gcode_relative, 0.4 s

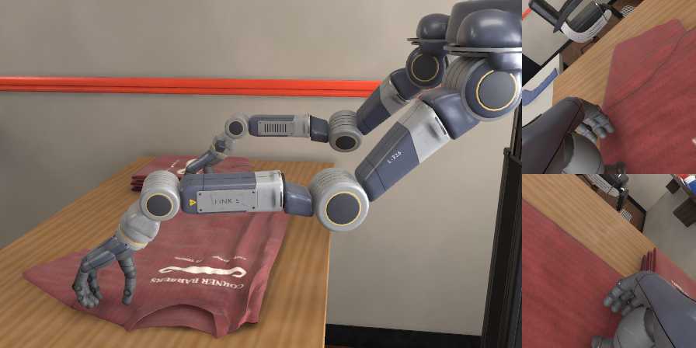R 693 -311 824, 0 0 -100, 100 -4 0, 41, tips 15 19 124, 21 75 125, 4 75 126, -13 76 121, -28 78 109. L 718 290 824, -1 0 -100, -100 4 0, 41, tips 15 -19 124, 21 -75 125, 4 -75 126, -13 -76 122, -28 -78 110. Base. Camera 339 1116 1309, 12 -95 -28, -99 -12 0

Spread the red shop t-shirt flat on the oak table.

T1 G91 G1 X-1.0 Y0.4 Z1.1 A0.0 B0.0 C0.0 S41.0
T2 G91 G1 X-0.6 Y-0.3 Z1.2 A0.0 B0.0 C0.0 S41.0
